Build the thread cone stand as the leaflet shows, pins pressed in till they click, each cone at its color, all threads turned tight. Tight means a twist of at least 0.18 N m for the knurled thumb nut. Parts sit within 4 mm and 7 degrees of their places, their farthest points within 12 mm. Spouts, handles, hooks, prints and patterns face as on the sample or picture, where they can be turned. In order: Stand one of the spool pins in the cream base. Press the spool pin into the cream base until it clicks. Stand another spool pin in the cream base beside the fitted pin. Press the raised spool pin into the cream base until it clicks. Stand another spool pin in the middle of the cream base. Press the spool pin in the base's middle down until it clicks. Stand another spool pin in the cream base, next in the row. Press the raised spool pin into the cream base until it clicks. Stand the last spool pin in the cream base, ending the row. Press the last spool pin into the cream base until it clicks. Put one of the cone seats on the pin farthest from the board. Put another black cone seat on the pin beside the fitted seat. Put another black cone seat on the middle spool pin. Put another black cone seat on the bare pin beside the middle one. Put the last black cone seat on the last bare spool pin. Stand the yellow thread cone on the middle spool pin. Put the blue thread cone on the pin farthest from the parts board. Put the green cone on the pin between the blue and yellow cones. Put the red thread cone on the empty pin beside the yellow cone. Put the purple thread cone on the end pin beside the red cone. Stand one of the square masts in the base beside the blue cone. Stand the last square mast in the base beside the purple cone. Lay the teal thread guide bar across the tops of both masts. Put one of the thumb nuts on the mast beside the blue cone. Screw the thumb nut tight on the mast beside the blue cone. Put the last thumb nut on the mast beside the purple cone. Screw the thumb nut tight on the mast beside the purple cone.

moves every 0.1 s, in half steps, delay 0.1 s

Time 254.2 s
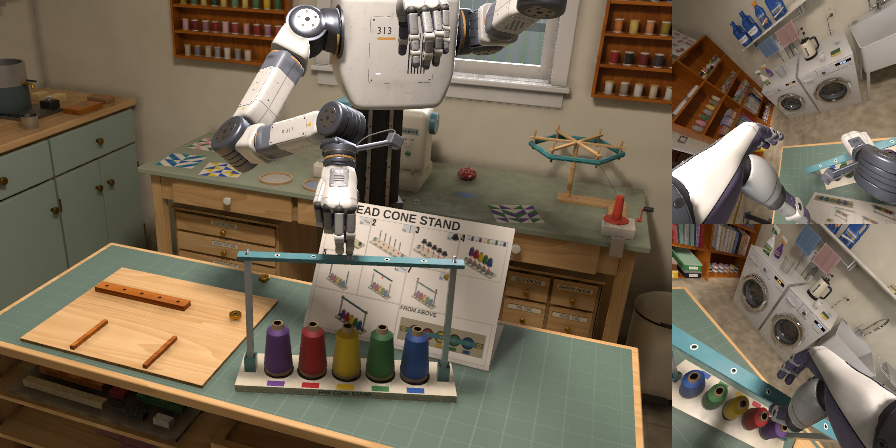C524 R506630533502600500493500400036t515521625i523573626m506572625r490540560l478540554e450611611 L535551554500600500484500599096t515512623i521394624m504394625r487393622l472396602e605527609

R406464527500512500500r500500502l501499504
R396488535502514501500r500500502l501499504
R399508542502516501500r500500502
R405526548500516500500r500500502
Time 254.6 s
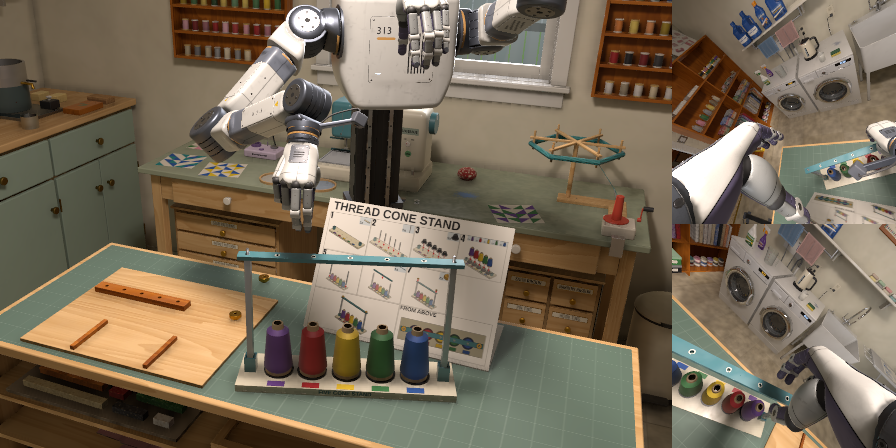C524 R487624540502600500484500401036t515521624i523573626m506572625r490540563l479539559e437607617 L534550554500600500484500599096t515512623i521394624m504394625r487393622l472396602e605527609

R410538554500518500500r500500502e426486578
R420548560502518501500r500500502
R426556562502518501500
R434564565502520501500
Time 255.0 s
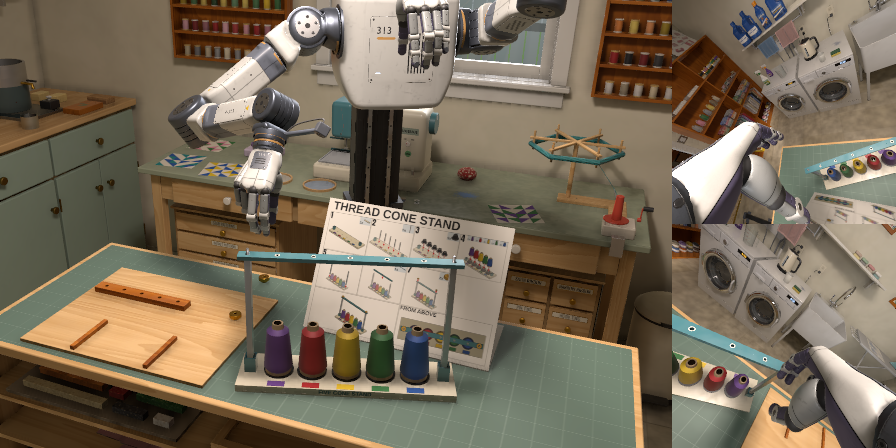C524 R468633552502600500471500404036t515521624i523573626m506572625r490540566l479539560e421605633 L534550554500600500484500599096t515512623i521394624m504394625r487393622l472396602e605526609

R443568566502520501500
R450576566499520502500
R457580563499520502500
R462584561502518501500
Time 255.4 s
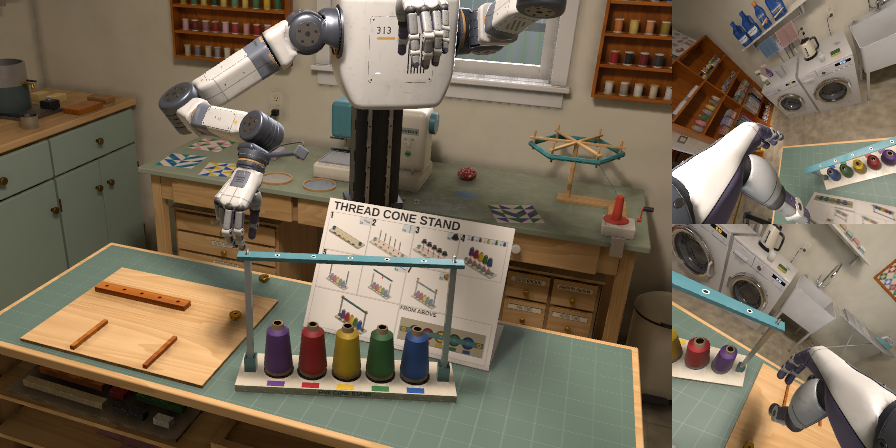C524 R456648566501600499457500410036t515521624i523573626m506572625r490540566l479539560e412601650 L534550554500600500484500599096t515512623i521394624m504394625r487393622l472396602e605526609

R467588558502518501500e493502551
R472594554500518500500e504514545
R477598550500516500500e512528544
R482602543502516501500e523540539
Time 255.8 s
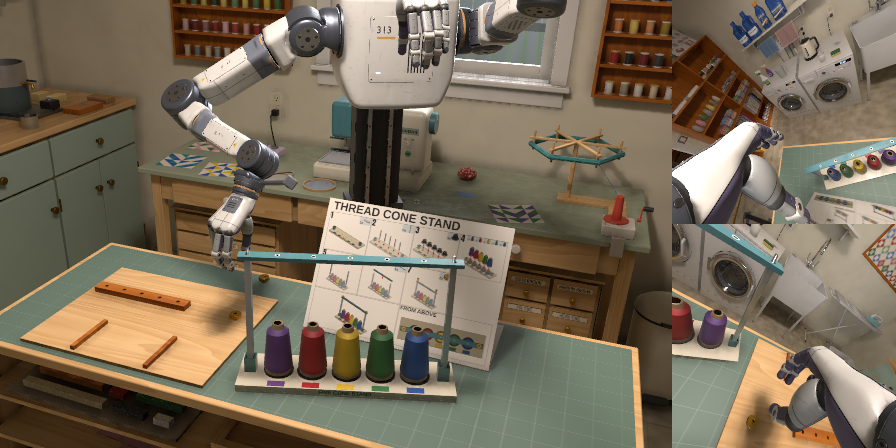C524 R449668578501600500445500416036t515521624i523573626m506572625r490540566l479539560e411602662 L534550554500600500484500599096t515512623i521394624m504394625r487393622l472396602e605526609

R485600533501514503500e530544531
R491594525499512502500e532544523
R496580517500508500500
R499560509500506500500
